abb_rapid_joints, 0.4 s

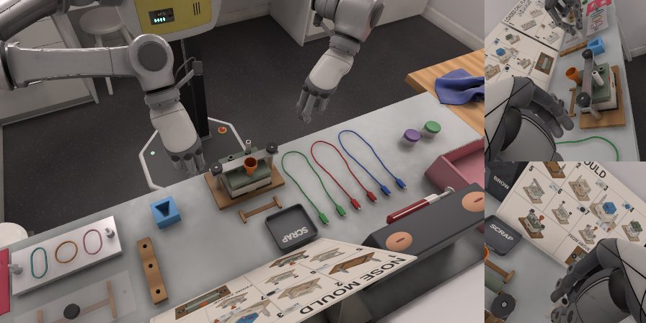R joints 82 60 -83 131 50 -78 94, 604 -130 167, 0 0 -100, 100 1 0, 2, tips 17 41 134, 27 61 136, 7 56 134, -11 47 60. L joints 43 56 -24 126 80 -81 5, 568 192 175, 0 0 -100, -51 86 0, 39, tips 14 -23 134, 25 -79 135, 6 -78 135, -11 -44 71. Torso joints 680. Base. Camera 1002 -201 716, -53 26 -81, 42 91 1
T_ROB_R: MoveAbsJ [82.4,60.4,-82.6,130.6,50.2,-78.3,94.4], vmax, fine, tool0;
T_ROB_R: g_MoveTo 1.8;
T_ROB_R: Set_thumb [16.9,40.6,133.8];
T_ROB_R: Set_index [27.0,60.7,135.9];
T_ROB_R: Set_middle [7.1,56.5,134.0];
T_ROB_R: Set_ring [-11.0,47.0,60.0];
T_ROB_L: MoveAbsJ [42.7,56.3,-24.2,126.4,79.8,-80.7,5.1], vmax, fine, tool0;
T_ROB_L: g_MoveTo 39.1;
T_ROB_L: Set_thumb [14.1,-23.1,133.8];
T_ROB_L: Set_index [25.1,-78.5,135.1];
T_ROB_L: Set_middle [6.4,-78.3,135.0];
T_ROB_L: Set_ring [-10.8,-43.6,71.5];
Set_torso [680.0];
Set_base [0.0,0.0,0.0];

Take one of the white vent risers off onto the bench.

T_ROB_R: MoveAbsJ [77.6,70.5,-82.3,125.0,49.8,-67.2,83.0], vmax, fine, tool0;
T_ROB_R: g_MoveTo 0.0;
T_ROB_R: Set_thumb [15.9,51.1,130.8];
T_ROB_R: Set_index [23.9,49.5,131.5];
T_ROB_R: Set_middle [7.1,56.5,135.1];
T_ROB_R: Set_ring [-11.0,46.4,60.4];
T_ROB_L: MoveAbsJ [42.8,56.3,-24.3,126.4,79.8,-80.7,5.1], vmax, fine, tool0;
T_ROB_L: g_MoveTo 39.4;
T_ROB_L: Set_thumb [13.9,-22.9,133.8];
T_ROB_L: Set_index [25.5,-77.9,135.6];
T_ROB_L: Set_middle [6.4,-78.5,135.1];
T_ROB_L: Set_ring [-10.8,-43.8,71.4];
Set_base [-0.1,-0.1,0.0];
